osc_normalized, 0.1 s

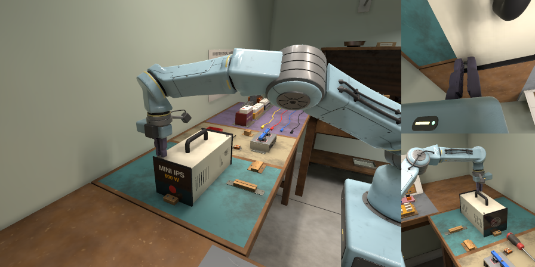R 663 263 931, 0 0 -100, -100 6 0, 8. Camera 276 684 1209, 48 -79 -37, -86 -52 -1

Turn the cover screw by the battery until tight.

[-0.004, 0.005, 0.000, 0.001, 0.001, -0.294, 0.99]
